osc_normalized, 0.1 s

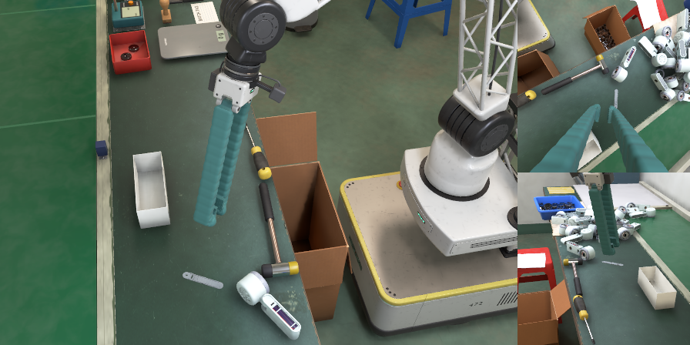R 822 267 129, 25 19 -95, 56 77 30, 22. Camera 871 995 1034, -14 -66 -74, -98 19 1

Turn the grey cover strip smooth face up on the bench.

[0.052, 0.084, -0.040, -0.045, 0.063, 0.040, 0.77]
